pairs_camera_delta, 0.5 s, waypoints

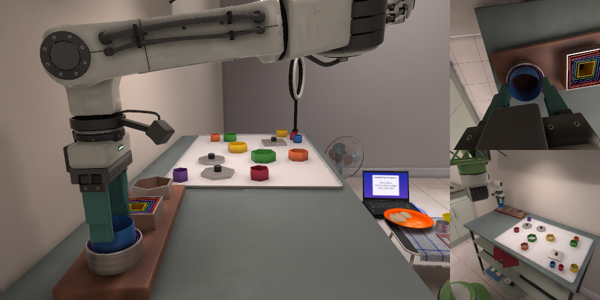R -164 102 455, 3 97 24, 2 -24 97, 59. Base. Camera 289, -3 -97 -25

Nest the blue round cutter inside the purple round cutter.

position x=+0 y=+17 z=+4 rotation rx=+0.0 ry=+0.0 rz=+0.0 grip=-3 | base forward=+0 left=+0 turn_left=+0.0
